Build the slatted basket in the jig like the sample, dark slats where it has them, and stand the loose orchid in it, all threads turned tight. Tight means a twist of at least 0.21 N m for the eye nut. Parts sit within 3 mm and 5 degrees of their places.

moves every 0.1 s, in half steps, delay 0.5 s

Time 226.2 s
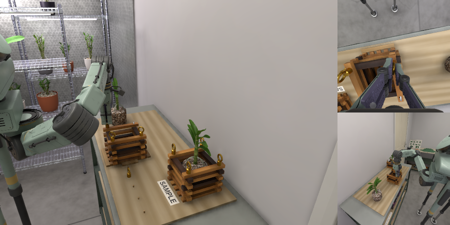C524 R432618483500600500489500599005e435578395

R500500500500620500500e501500503
R500500500500618500500e501500503
R499500502500618500500e499498502
R499500502500622500500e499498502
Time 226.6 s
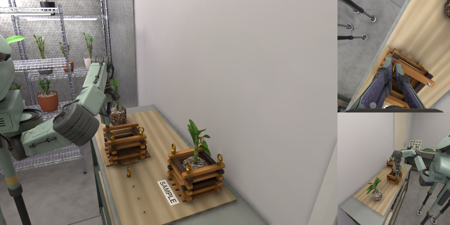C524 R432618483500600500566500575005e435579395

R499500502500618500500e497496501
R499500502500618500500e498496499
R499500502500610500500e502502501
R500500500500590500500e496496499
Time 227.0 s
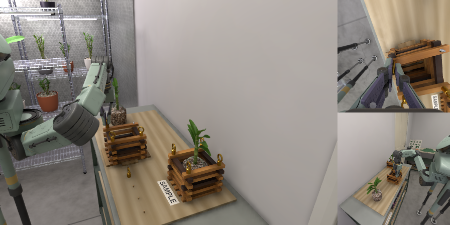C524 R432618483500600500600500500005e435579396

R500500500500554500500
R499500502500524500500
hold
hold
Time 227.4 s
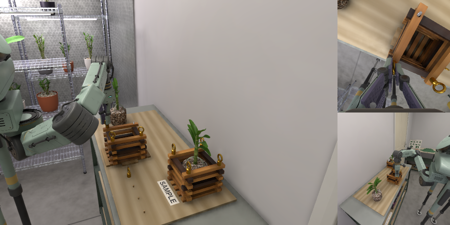C524 R432618483500600500567500426005e435578396

R499500502500496500530
R499500502500494500500
R499500502500482500500
R500500500500468500500
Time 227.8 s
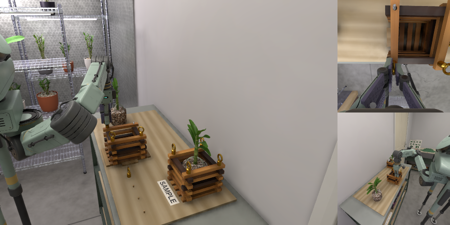C524 R432618483500600500539500408005e434577395

R501500498500446500500
R501500498500426500500
R500500500500408500500e534546517
R500500500500398500500e519526511
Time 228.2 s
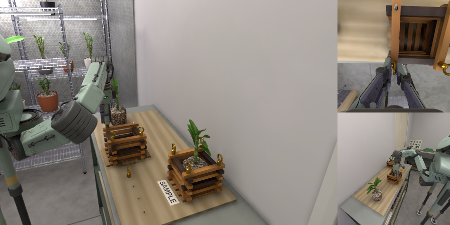C524 R431618484500600500541500409013e434577396

R500500500498392499500e507506505
R500500500498390499500e501500503
R500500500500390500500e494494498
R501500498500390500500e497498497
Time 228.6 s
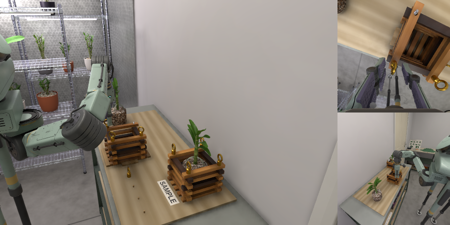C524 R431618483500600500576500434036e439584397

R501500498500390500500e500502500
R500500500500390500500e502502501
R500500500500390500500e500500500
R500498500500390500500e495492496
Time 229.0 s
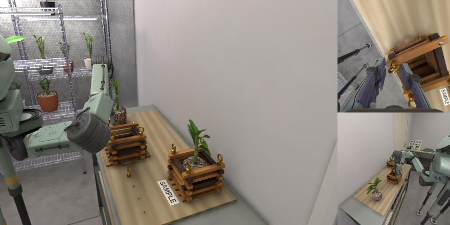C524 R431618483500600500600500504036e442587399

R500500500500406500500e496496499
R500500500500426500500e498498499
R500500500500456500500
R500500500500482500500
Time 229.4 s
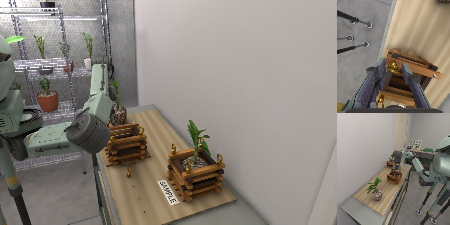C524 R432618483500600500569500572036e441587399

hold
hold
R500500500500506500464
R500500500500510500500e491488495
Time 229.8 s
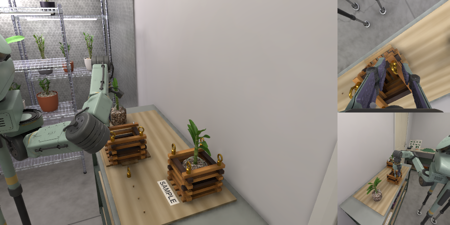C524 R432618483500600500515500599036e441587398

R500500500500522500500
R500500500500534500500
R500500500500556500500e473464486
R500500500500578500500
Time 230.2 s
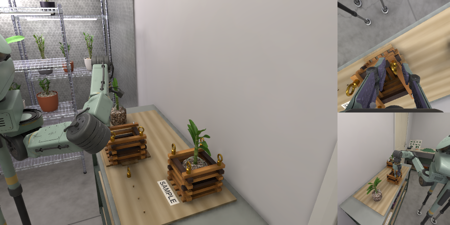C524 R432618483500600500511500599036e441587399

R500498500500600500500e472464489
R500498500500614500500e491488496
R500498500500620500500e502502501
R500498500500622500500e504504501
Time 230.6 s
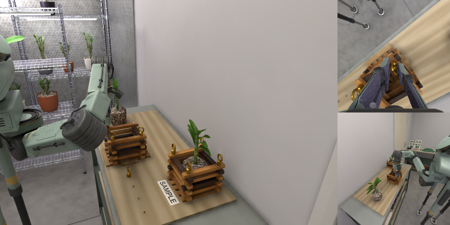C524 R431618483500600500530500596014e439584398

R500500500500624500500e501502503
R499500502500624500500e499498502
R499500502500626500500e497496501
R499500502500624500500e504502501
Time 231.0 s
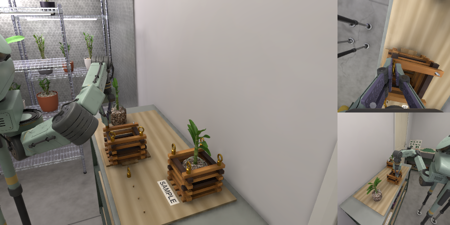C524 R432618483500600500586500552005e434578395

R500500500500622500500e506506502
R499500502500622500500e500498500
R501500503500612500500e497496501
R501500503500594500500e500498500
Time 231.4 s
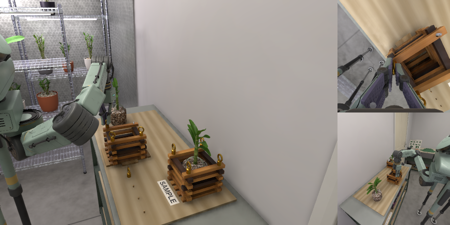C524 R432618483500600500595500468005e435578396

R502500501500576500500e502504501
R502500501500558500500
R501500503500534500500
hold
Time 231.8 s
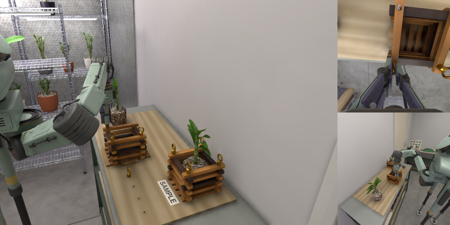C524 R431618483500600500538500407005e435578396

hold
R500500500500504500516
hold
hold
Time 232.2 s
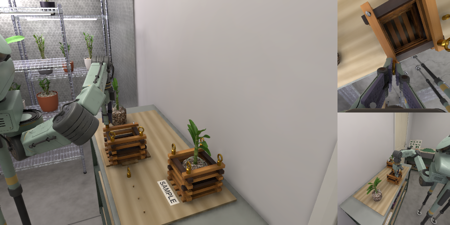C524 R432618483500600500492500400006e435578396

hold
hold
hold
R500496500
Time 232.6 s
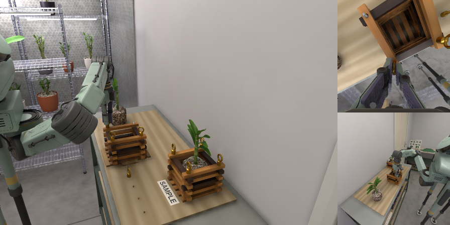C524 R432618483500600499489499401007e434577396

R500476500
R501452498500496500500
R509426486500478500500
R520414469500456500500
R537430441500430500500e511532483
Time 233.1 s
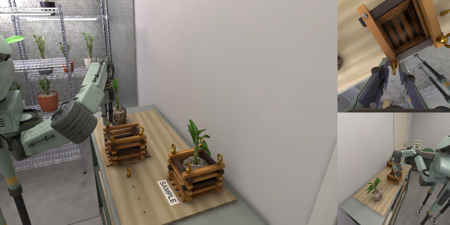C524 R432618483500600499488499401022e434577396

R552454417500412500500e491532456
R562486404500404500500e464522431
R563510400498402499500e449518425
R561532401498400499500e450528428
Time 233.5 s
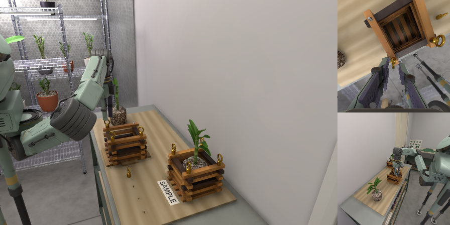C524 R432609482500600500494500400022e433575397

R558548407498402499500e460542436
R554566413498400499500e459544438
R548578424498402499500e455534445
R541590436498402499500e446520450
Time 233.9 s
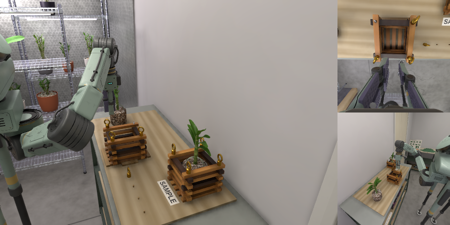C524 R442599468500600501548501412022e431581389

R535600447501404498500e444514456
R523600462501420498500e455514466
R513590477501442498500e464506476
R506570489498466499500e480504486
